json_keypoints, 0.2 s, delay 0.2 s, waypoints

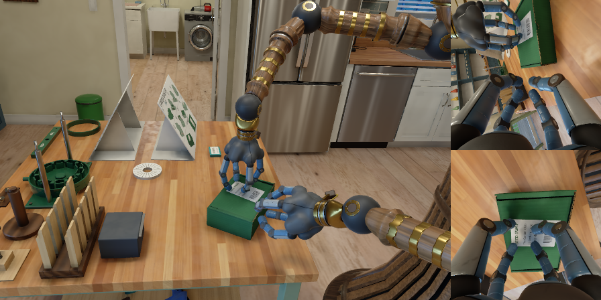R 694 -5 100, 1 0 -100, -43 90 0, 54, tips 0 -44 184, 29 0 179, -1 29 179, -42 0 184. L 609 220 167, 68 -54 -50, -72 -35 -60, 23, tips 0 21 179, 22 0 179, 0 -21 179, -22 0 179. Base. Camera 655 959 748, 9 -87 -48, -99 -13 5
{"right": {"points": [692.9, -4.7, 220.0, 709.7, -38.1, 100.1, 677.7, 28.7, 99.9], "thumb": [0.0, -44.2, 183.8], "index": [29.5, 0.4, 178.7], "middle": [-0.5, 29.5, 178.9], "ring": [-42.4, 0.2, 183.8]}, "left": {"points": [527.7, 283.9, 227.2, 593.3, 211.9, 153.7, 624.5, 227.1, 179.5], "thumb": [0.0, 21.5, 179.1], "index": [22.0, -0.1, 179.1], "middle": [0.2, -21.3, 178.8], "ring": [-22.2, 0.3, 179.2]}, "base": [0.0, 0.0, 0.000]}

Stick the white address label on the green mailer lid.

{"right": {"points": [647.8, 11.0, 224.6, 660.9, -15.2, 104.3, 631.7, 38.6, 105.0], "thumb": [0.0, -30.5, 179.0], "index": [29.9, 0.6, 178.1], "middle": [0.5, 29.8, 179.2], "ring": [-30.5, 0.4, 178.9]}, "left": {"points": [525.2, 283.4, 228.2, 591.3, 211.6, 155.2, 621.9, 226.6, 180.5], "thumb": [0.0, 21.8, 178.2], "index": [21.9, -0.1, 179.1], "middle": [0.2, -21.6, 178.9], "ring": [-22.6, 0.1, 178.8]}, "base": [-0.1, 0.4, 0.000]}
